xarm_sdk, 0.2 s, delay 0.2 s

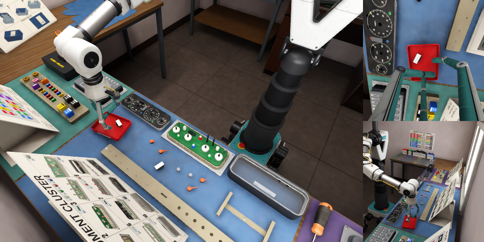R 589 -467 52, 0 0 -100, 95 -33 0, 52, tips 0 30 175, 29 17 199, -29 17 199. Base. Camera 811 62 684, -49 -38 -79, -62 78 0
arm.set_servo_cartesian([588.9, -466.8, 52.4, 179.7, -0.1, 70.9])
arm.set_gripper_position(252)
arm.move_thumb(0.0, 30.3, 175.3)
arm.move_index(28.6, 16.8, 199.4)
arm.move_middle(-28.9, 17.0, 199.0)
base.move(0.0, 0.0, 0.0)

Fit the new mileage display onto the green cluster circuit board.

arm.set_servo_cartesian([588.9, -466.9, 52.3, 179.7, -0.1, 70.9])
arm.set_gripper_position(301)
arm.move_thumb(0.0, 45.3, 164.3)
arm.move_index(28.7, 17.0, 199.3)
arm.move_middle(-29.0, 17.0, 198.9)
